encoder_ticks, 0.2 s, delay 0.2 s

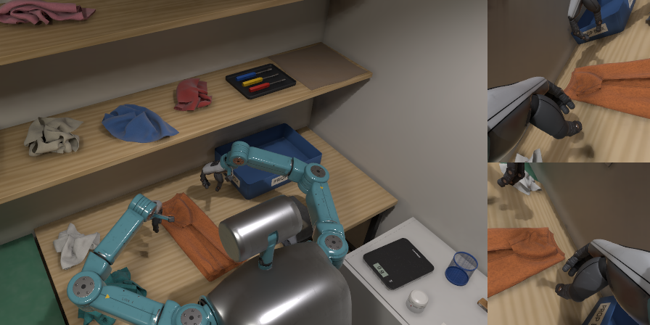R joints 109 34 -78 87 79 -70 22, 641 -119 127, 0 0 -100, 85 53 0, 27, tips 15 26 124, 21 67 126, 4 68 125. L joints 108 46 -75 108 78 -74 33, 568 143 128, -1 0 -100, -86 51 0, 27, tips 15 -26 124, 21 -68 125, 4 -68 125. Torso joints 169. Base. Camera -441 483 1311, 63 -43 -65, -54 -84 4
3292,2435,1161,3037,2950,1249,2300,27,15,26,124,21,67,126,4,68,125,3280,2568,1192,3278,2936,1204,2428,27,15,-26,124,21,-68,125,4,-68,125,169,0,0,2048

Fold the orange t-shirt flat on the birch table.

3285,2342,1150,2911,2920,1271,2292,27,15,26,124,21,68,126,3,69,125,3279,2458,1156,3107,2889,1237,2417,27,15,-26,124,21,-68,126,4,-68,125,169,0,0,2048
